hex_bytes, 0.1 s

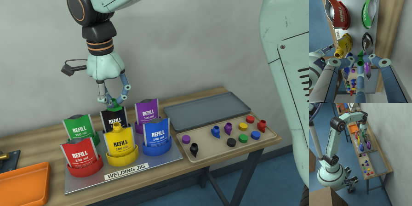R -132 336 457, 1 100 -1, 24 0 97, 14, tips 0 -14 145, 13 8 146, -13 8 146. Camera 523, -3 61 79, 100 4 0

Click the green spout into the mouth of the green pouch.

92C7B57F07F67FB777D2B800800800800800800800800800
